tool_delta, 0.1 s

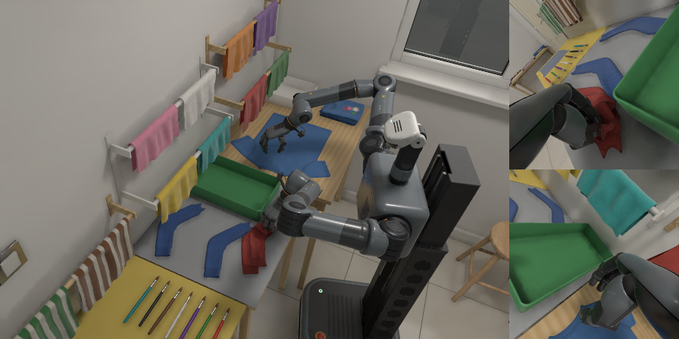R 157 1184 1387, 1 100 0, -100 1 3, 40, tips 17 18 123, 26 75 125, 6 75 124, -15 76 121. L 149 1306 1074, 0 100 0, 73 0 68, 0, tips 17 -44 121, 24 -56 124, 6 -56 123, -13 -53 121. Base. Camera 1346, 5 68 73, 100 -7 0

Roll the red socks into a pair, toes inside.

R500500500500500500501t500500500i500500500m500500500r500500500 L501509503500500506500t504477488i499517493m500507497r500500500 B500500500
